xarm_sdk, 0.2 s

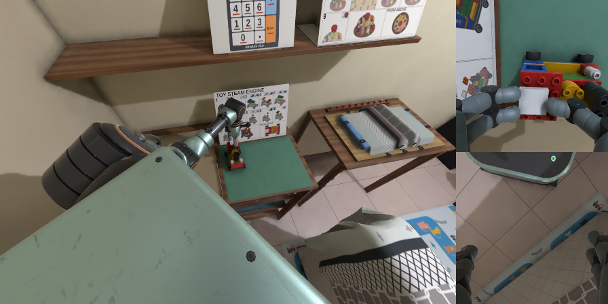R 103 -331 628, 0 0 -100, 97 26 0, 126, tips 0 -75 146, 12 74 147, -12 74 147. L 513 407 911, 0 0 -100, -56 -83 0, 25, tips 0 23 130, 12 -19 130, -12 -19 130. Base. Head 44 56. Camera 103 50 1625, 40 39 -83, 69 -72 0
right.set_servo_cartesian([103.0, -330.9, 627.7, 180.0, 0.3, 104.9])
right.set_gripper_position(850)
right.move_thumb(0.0, -75.0, 145.6)
right.move_index(11.5, 73.7, 146.7)
right.move_middle(-11.5, 73.7, 146.7)
left.set_servo_cartesian([513.1, 406.7, 910.6, -179.9, 0.3, -33.7])
left.set_gripper_position(169)
left.move_thumb(0.0, 22.8, 129.7)
left.move_index(11.5, -19.3, 130.5)
left.move_middle(-11.5, -19.4, 130.1)
base.move(0.0, 0.0, 0.0)
head.move(43.9, 55.9)

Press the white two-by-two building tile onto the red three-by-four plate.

right.set_servo_cartesian([103.1, -330.9, 627.5, 180.0, 0.3, 104.9])
right.move_thumb(0.0, -74.9, 145.6)
right.move_index(11.5, 73.6, 146.8)
right.move_middle(-11.5, 73.6, 146.8)
left.set_servo_cartesian([513.0, 406.1, 905.8, -180.0, 0.4, -33.7])
left.set_gripper_position(71)
left.move_thumb(0.0, 14.9, 126.1)
left.move_index(11.5, -13.3, 127.8)
left.move_middle(-11.5, -14.1, 127.8)
head.move(43.7, 55.9)
